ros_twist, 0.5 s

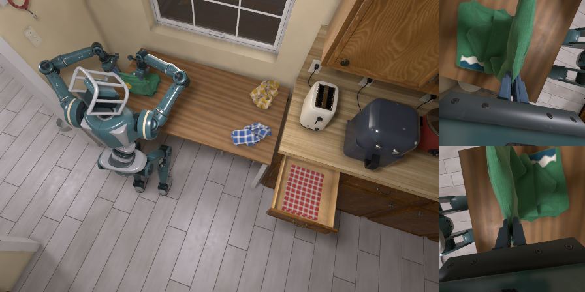R 428 -18 1013, -4 30 -95, 100 -2 -5, 7. L 428 144 1011, -5 -30 -95, -100 1 5, 6. Base. Camera -561 -705 2278, 42 6 -91, 17 -98 2

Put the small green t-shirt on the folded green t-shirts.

right_twist: {linear: {x: 0.038, y: 0.000, z: -0.034}, angular: {x: 0.01, y: 0.02, z: 0.00}}
right_gripper: {position: 0.007}
left_twist: {linear: {x: 0.039, y: 0.000, z: -0.033}, angular: {x: 0.01, y: 0.02, z: 0.00}}
left_gripper: {position: 0.005}
cmd_vel: {linear: {x: 0.000, y: 0.000}, angular: {z: 0.000}}
